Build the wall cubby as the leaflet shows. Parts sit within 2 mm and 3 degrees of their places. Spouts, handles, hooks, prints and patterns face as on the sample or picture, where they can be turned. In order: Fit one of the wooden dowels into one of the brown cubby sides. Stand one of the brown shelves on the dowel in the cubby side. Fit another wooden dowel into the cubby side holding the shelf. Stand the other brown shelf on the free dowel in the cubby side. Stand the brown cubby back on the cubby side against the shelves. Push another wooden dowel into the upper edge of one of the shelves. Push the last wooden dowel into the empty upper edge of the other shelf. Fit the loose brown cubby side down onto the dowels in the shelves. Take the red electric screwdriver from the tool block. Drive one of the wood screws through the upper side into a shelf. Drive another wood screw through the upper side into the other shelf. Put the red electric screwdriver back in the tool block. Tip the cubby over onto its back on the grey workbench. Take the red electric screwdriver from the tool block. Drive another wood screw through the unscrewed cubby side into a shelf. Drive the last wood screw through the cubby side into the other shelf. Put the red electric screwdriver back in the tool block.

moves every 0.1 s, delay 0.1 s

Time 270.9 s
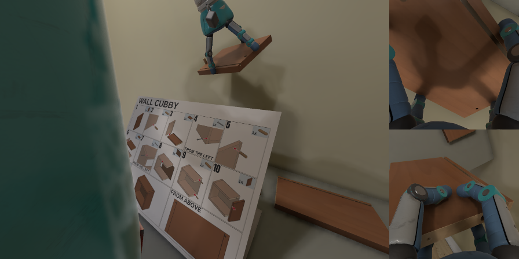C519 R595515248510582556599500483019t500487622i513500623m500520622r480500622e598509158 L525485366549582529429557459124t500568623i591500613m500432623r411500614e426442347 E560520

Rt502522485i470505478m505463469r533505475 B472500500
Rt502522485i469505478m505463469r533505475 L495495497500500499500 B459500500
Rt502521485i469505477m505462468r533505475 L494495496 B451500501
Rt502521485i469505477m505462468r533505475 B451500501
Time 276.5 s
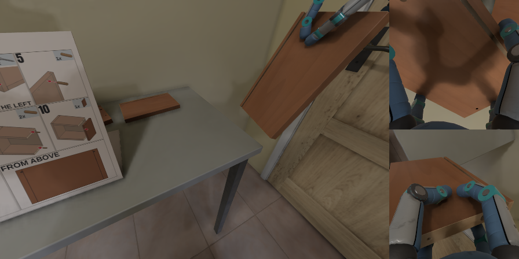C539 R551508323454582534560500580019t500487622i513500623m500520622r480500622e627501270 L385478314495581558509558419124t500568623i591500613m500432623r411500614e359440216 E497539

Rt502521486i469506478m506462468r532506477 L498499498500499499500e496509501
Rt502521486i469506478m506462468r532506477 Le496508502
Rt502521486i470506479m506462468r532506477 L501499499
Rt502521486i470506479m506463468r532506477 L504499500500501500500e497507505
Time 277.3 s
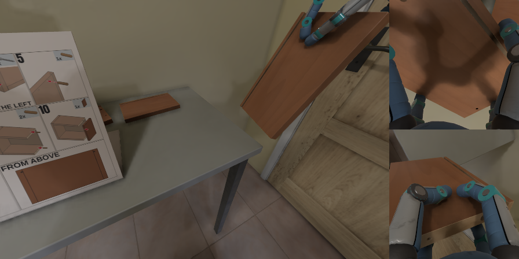C539 R551508323454582534560500580019t500487622i513500623m500520622r480500622e627501270 L386479315496582558508558419124t500568623i591500613m500432623r411500614e356446220 E497539

Rt502521486i470506479m506462468r532506477 L507497501500502501500
Rt502521486i470506479m506462468r532506477 L506498501e500501506
Rt502521486i470506479m506462468r532506477 L505498501500501501500
Rt502521486i470506479m506462468r532506477 L504497500
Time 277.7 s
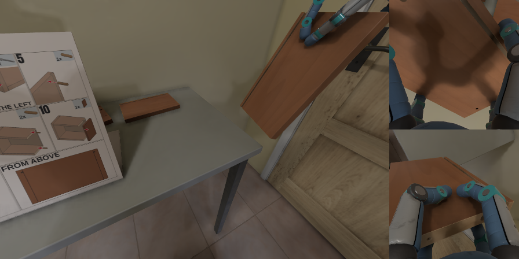C539 R551508323454582534560500580019t500487622i513500623m500520622r480500622e627501270 L389478316497582557505557418124t500568623i591500613m500432623r411500614e356447223 E497539

Rt502521486i470506479m506462468r532506477 L503498499500501500500
Rt502521486i470506479m506462468r532506477
Rt502521486i470506479m506462468r532506477
Rt502521486i470506479m506462468r532506477
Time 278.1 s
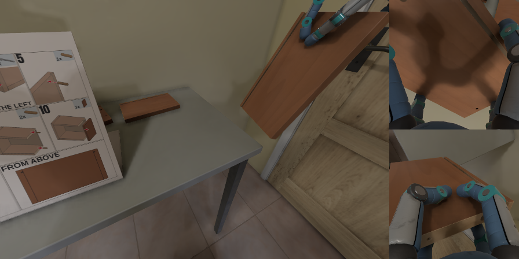C539 R551508323454582534560500580019t500487622i513500623m500520622r480500622e627501270 L390479316497582557505557418124t500568623i591500613m500432623r411500614e356447224 E497539

Rt502521486i470506479m506462468r532506477
Rt502521486i470506479m506462468r532506477
Rt502521486i470506479m506462468r532506477 L503500503500502501500
Rt502521486i470506479m506462468r532506477 L508505513499507502500
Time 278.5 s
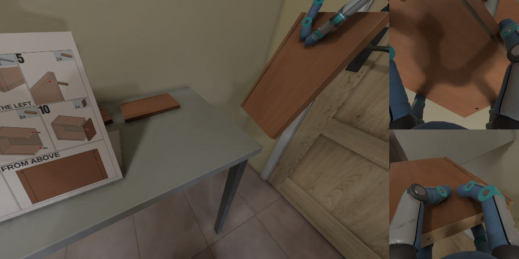C539 R551508323454582534560500580019t500487622i513500623m500520622r480500622e627501270 L390479316497582557504557418124t500568623i591500613m500432623r411500614e356448225 E497539

Rt502521486i470506479m506462468r532506477 L514511525499512504500e500518534
Rt502521486i470506479m506462468r532506477 L519516534499515505500e503522543
Rt502521486i470506479m506462468r532506477 L523518538499517506500
Rt502521486i470506479m506462468r532506477 L523518539499518506500
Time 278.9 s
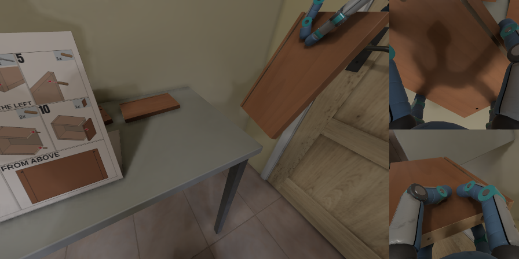C539 R551508323454582534560500580019t500487622i513500623m500520622r480500622e627501270 L398486330504583555482555418123t500568623i591500613m500432623r411500614e357457242 E497539

Rt502521486i470506479m506462468r532506477 L523518538499518505500
Rt502521486i470506479m506462468r532506477 L523518536499517505500
Rt502521486i470506479m506462468r532506477 L523518533499517506500
Rt502521486i470506479m506462468r532506477 L524518531499518506500t500464502i495500504m500556496r506500504
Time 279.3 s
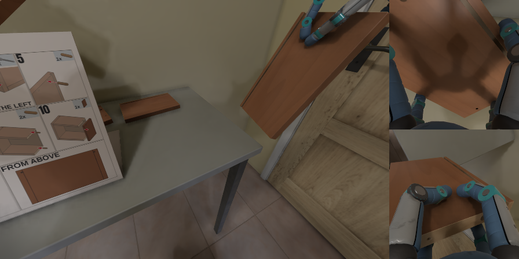C539 R551508323454582534560500580019t500487622i513500623m500520622r480500622e627501270 L407494345511585552459551424123t500568623i591500613m500432623r411500614e364466260 E497539

Rt502521486i470506479m506462468r532506477 L524518528499518506500
Rt502521486i470506479m506462468r532506477 L524518524499518506500
Rt502521486i470506479m506462468r532506477 L524518521499518506500
Rt502521486i470506479m506462468r532506477 L524518518499518505500i493500505
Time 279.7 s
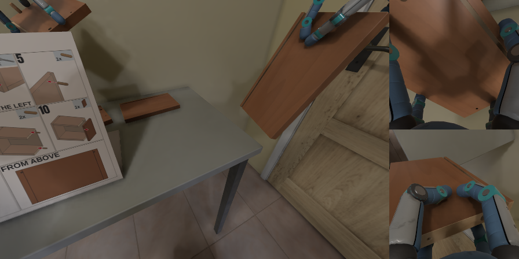C539 R551508323454582534560500580019t500487622i513500623m500520622r480500622e627501270 L419504358517588545433544440124t500568623i591500613m500432623r412500615e374472273 E497539

Rt502520486i470506479m506462468r532506477 L524517516499518505500
Rt502520486i470506479m506462468r532506477 L525517513499518506500
Rt502520487i470506479m506462468r532506478 L525518510499518506500
Rt502521486i470506479m506462467r532506477 L525518508498517506500
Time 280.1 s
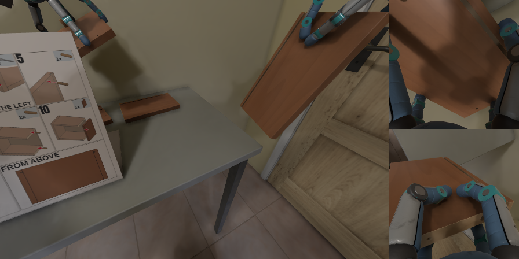C539 R551509323454582534560500580019t500487622i513500623m500520622r480500622e627501270 L430513364521590537416536460124t500568623i591500613m500432623r412500615e384476281 E497539

Rt502521486i470506479m506462467r532506477 L525517506499517506500
Rt502521486i470506479m506462468r532506477 L526518504499518505500
Rt502520486i470506479m506463468r532506477 L526518502499518505500
Rt502520486i470506479m506462468r531506477 L526518500499518506500
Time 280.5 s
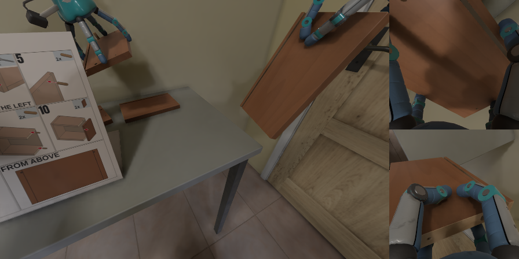C539 R551508323454582534560500580019t500487622i513500623m500520622r480500622e627501270 L441522367523593529406529484124t500568623i591500613m500432623r412500615e395479288 E497539

Rt502520487i470506479m506462468r531506478 L526518498499518506500
Rt502520486i470506479m506462467r531506477 L526517496498518506500
Rt502520487i470506480m506462468r531506478 L526517494498517506500
Rt502520487i470506480m506462468r531506478 L527518492499517505500e520502507
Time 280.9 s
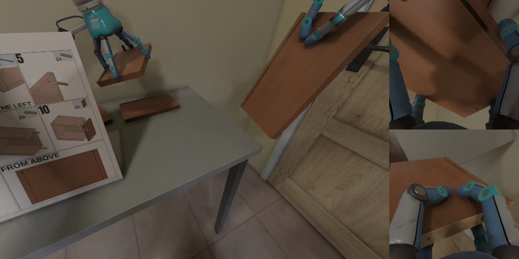C539 R551508323454582534560500580019t500487622i513500623m500520622r480500622e627501270 L451530366522595522402521506124t500568623i591500613m500432623r412500615e405481292 E497539

Rt502520486i470506479m506462468r531506478 L527518489499518505500e519503506
Rt502520486i470506478m506462467r531507478 L527517487499518506500
Rt502520486i470506478m506462467r531507478 L528518484498518506500
Rt502520487i470506479m506462468r531507478 L528518481498518505500
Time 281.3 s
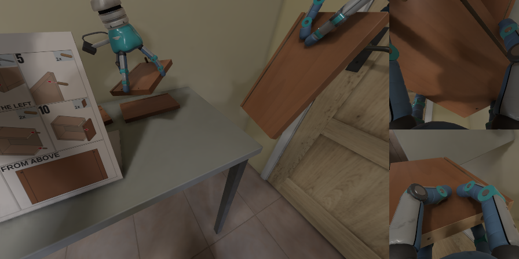C539 R551508323454582534560500580019t500487622i513500623m500520622r480500622e627501270 L465540360518597513407512535124t500568623i591500613m500432623r412500615e414484294 E497539

Rt502520487i471506480m506462468r531507478 L528518478499518505500
Rt502520487i470506479m506462468r531507478 L528518474499518506500
Rt502520486i470506478m506462467r531507478 L528518471499518506500
Rt502520486i470506478m506462467r531507478 L529518469498518505500
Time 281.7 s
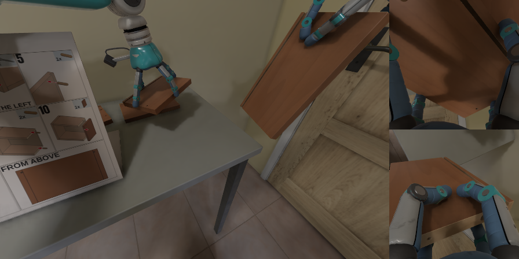C539 R551509323454582534560500580019t500487622i513500623m500520622r480500622e627501270 L475548351513599507418507556124t500568623i591500613m500432623r412500615e420488294 E497539

Rt502520487i470506479m506462468r531507478 L529518466498518505500
Rt502520486i471506479m507462468r531507478 L529518464498518506500
Rt502520487i470506479m507462468r531507478 L528518464499517506500
Rt502520486i470506478m506462467r531507478 L529518464499517505500
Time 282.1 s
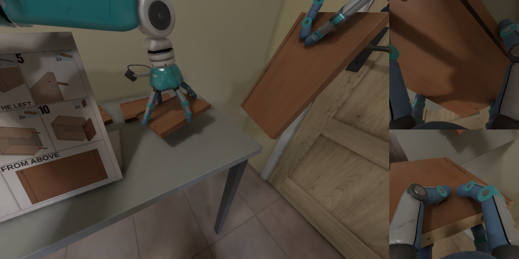C539 R551509323454582534560500580019t500487622i513500623m500520622r480500622e627501270 L489558335505600502438502578124t500568623i591500613m500432623r412500615e427492293 E497539

Rt502520486i470506478m507462467r531507478 L526516467498516504500
Rt502520487i470506479m507462468r531507478 L520512474498512504500
Rt502520487i471507479m507462468r531507478 L513507483499508503500
Rt502520487i470506479m507462468r531507478 L506501492
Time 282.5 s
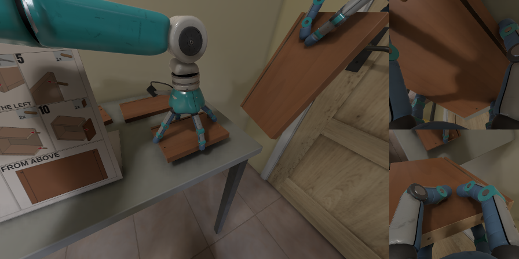C539 R551509323454582534560500580019t500487622i513500623m500520622r480500622e627501270 L497564324500600499453501588124t500568623i591500613m500432623r412500615e435496292 E497539

Rt502520486i470506478m507462467r531507478
Rt502520486i470506478m507462467r531507478
Rt502520487i470507479m507462468r531507478
Rt502520487i471507479m507462468r531507478 L500500499
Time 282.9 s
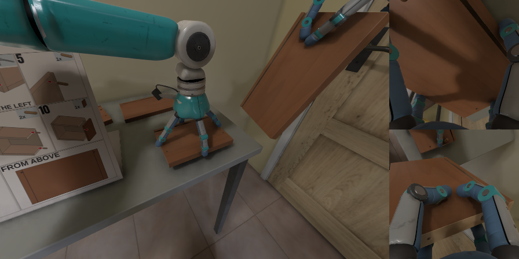C539 R551509323454582534560500580019t500487622i513500623m500520622r480500622e627501270 L498565323499600499455501589124t500568623i591500613m500432623r411500615e435496292 E497539

Rt502520487i470507479m507462468r531507478 L500505499
Rt502520486i470506478m507462467r531507478 L500509499e502502499
Rt502520486i470506478m507462467r531507478 L500510499
Rt502520487i470507479m507462468r531507479 L500507499501500500500
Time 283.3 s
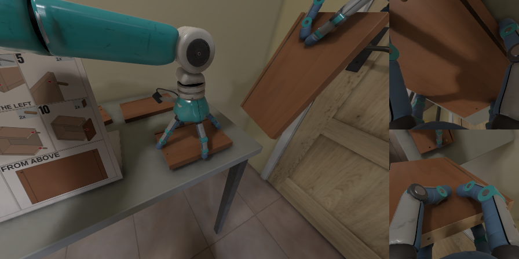C539 R551508323454582534560500580019t500487622i513500623m500520622r480500622e627501270 L498568323499600499454501589124t500568623i591500613m500432623r411500615e436497292 E497539

Rt502520487i471507479m507462468r531507478
Rt502520487i470507479m507462468r531507479
Rt502520486i470506478m507462467r531507478
Rt502520486i470506478m507462467r531507478
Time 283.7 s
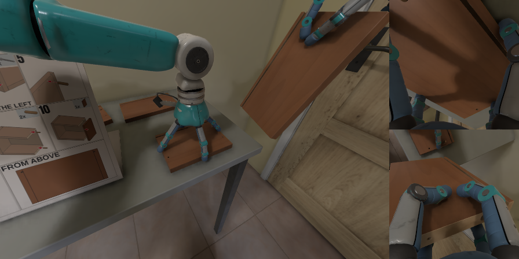C539 R551508323454582534560500580019t500487622i513500623m500520622r480500622e627501270 L498569323500600500454500589124t500568623i591500613m500432623r411500614e435497292 E497539

Rt502520487i470507479m507462468r531507479 L500500499
Rt502520487i470507480m507462468r531507479 L500501499
Rt502520487i470507479m507462468r531507479 L500502499
Rt502520486i470507478m507462467r531507478
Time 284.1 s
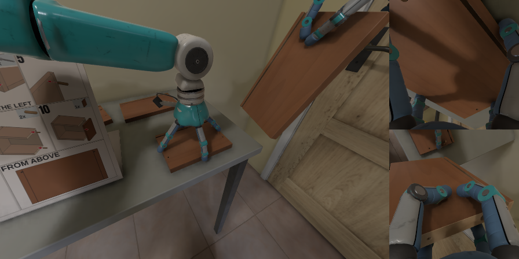C539 R551508323454582534560500580019t500487622i513500623m500520622r480500622e627501270 L498570323501600500454500589124t500568623i591500613m500432623r411500614e435498292 E497539

Rt502520486i470507478m507462467r531507478
Rt502520487i470507479m507462468r531507479
Rt502520487i470507479m507462468r531507479
Rt502520487i470507479m507462468r531507479 Lt500506499i494500504m500508503r506500504
